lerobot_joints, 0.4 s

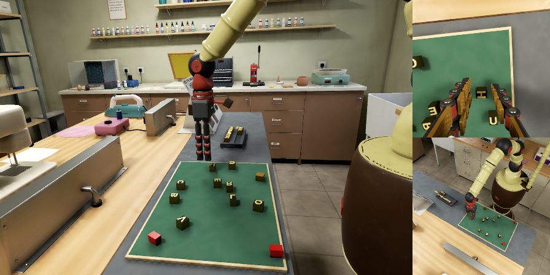R joints -4 20 34 84 1 42 -11, 623 45 77, 0 1 -100, 26 -97 -1, 36. Torso joints 255. Base. Camera 246 771 400, 43 -84 -32, -89 -45 -4
{"j1.pos": -4.1, "j2.pos": 20.1, "j3.pos": 33.5, "j4.pos": 84.1, "j5.pos": 0.6, "j6.pos": 42.2, "j7.pos": -11.2, "grip.pos": 27, "t1.pos": 255.0, "forward.pos": 0.0, "left.pos": 0.0, "turn_left.pos": 0.0}

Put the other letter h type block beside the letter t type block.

{"j1.pos": -3.7, "j2.pos": 18.4, "j3.pos": 35.0, "j4.pos": 86.8, "j5.pos": 0.6, "j6.pos": 39.7, "j7.pos": -11.6, "grip.pos": 27, "t1.pos": 255.0, "forward.pos": 0.0, "left.pos": 0.0, "turn_left.pos": 0.0}
